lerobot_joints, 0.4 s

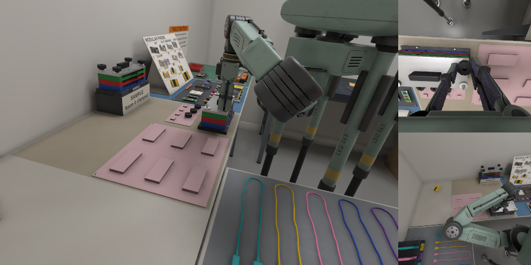R joints -37 103 53 143 -128 -100 -72, 406 -147 111, 0 0 -100, 66 75 0, 30. Torso joints 605. Base. Camera 867 466 381, -45 -76 -46, -88 47 9
{"j1.pos": -37.0, "j2.pos": 102.9, "j3.pos": 53.2, "j4.pos": 142.6, "j5.pos": -127.5, "j6.pos": -100.2, "j7.pos": -72.2, "grip.pos": 25, "t1.pos": 605.4, "forward.pos": 0.0, "left.pos": 0.0, "turn_left.pos": 0.0}

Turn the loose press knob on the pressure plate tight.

{"j1.pos": -36.7, "j2.pos": 102.5, "j3.pos": 52.9, "j4.pos": 142.5, "j5.pos": -127.5, "j6.pos": -100.8, "j7.pos": -21.9, "grip.pos": 22, "t1.pos": 604.0, "forward.pos": 0.0, "left.pos": -0.1, "turn_left.pos": 0.0}
